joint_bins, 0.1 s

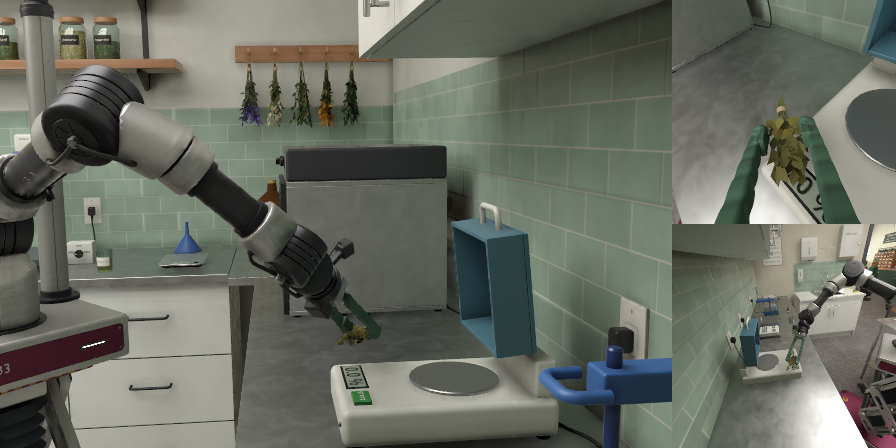R joints 5 60 45 95 28 27 74, 514 423 139, -14 76 -63, 98 18 0, 39. Torso joints 324. Camera 1229 -495 484, -63 76 -13, 77 64 -2

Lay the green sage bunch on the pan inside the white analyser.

124 133 122 109 126 141 131 77 128
